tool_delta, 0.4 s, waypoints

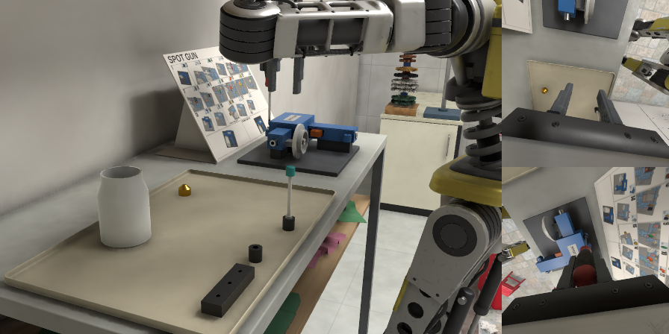R 51 158 1316, 0 100 -1, -88 1 47, 29. L 71 167 1048, 0 100 0, 89 0 -47, 46. Base. Camera 391, 0 31 95, 100 -1 0

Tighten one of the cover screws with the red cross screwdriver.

R500500501501500390490 L500500500 B500500500
